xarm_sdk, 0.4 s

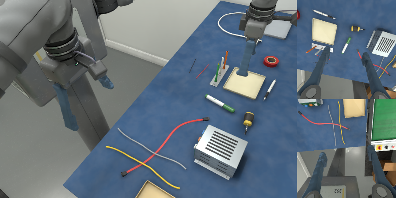R 327 -98 356, 0 0 -100, 14 -99 0, 124. L 549 357 253, 2 1 -100, 17 -99 -1, 98. Camera 678 -251 761, -45 46 -76, 79 61 -10
right.set_servo_cartesian([327.4, -97.6, 356.1, 180.0, 0.0, 8.3])
right.set_gripper_position(850)
left.set_servo_cartesian([548.9, 357.3, 253.1, -179.7, -0.9, 9.9])
left.set_gripper_position(670)

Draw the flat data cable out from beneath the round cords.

right.set_servo_cartesian([334.1, -167.0, 356.0, 180.0, 0.0, 1.9])
left.set_servo_cartesian([526.7, 318.4, 203.5, -177.7, -12.7, 22.2])
left.set_gripper_position(378)
